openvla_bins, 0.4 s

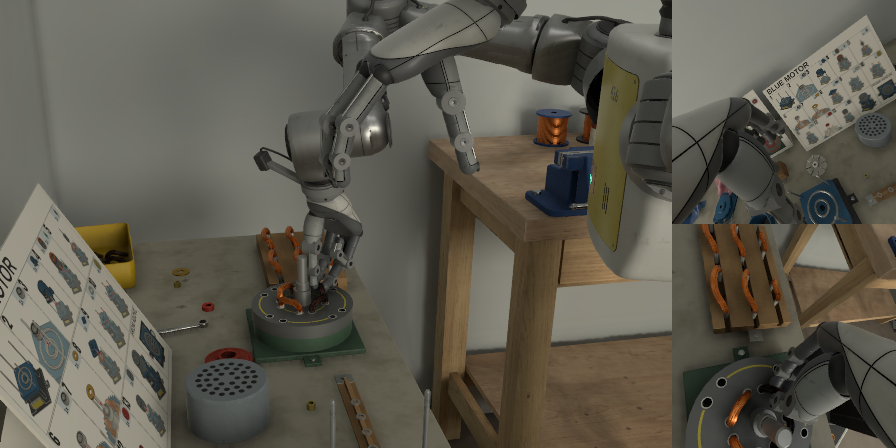R -27 86 1180, -21 98 5, 52 7 85, 3, tips 17 39 134, 26 59 135, 7 58 135, -11 45 62. L 59 -55 693, 0 94 35, 97 -8 22, 104, tips 9 10 133, 25 -112 135, 6 -113 135, -11 -113 131. Base. Camera 566, 0 -94 -35

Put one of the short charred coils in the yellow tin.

127 121 126 128 128 128 0 127 127 128 128 128 128 128 128 128 128 130 127 128 128 128 128 128 128 255 128 128 128 128 128 128 128 128 128 128 128 128 128 128 128
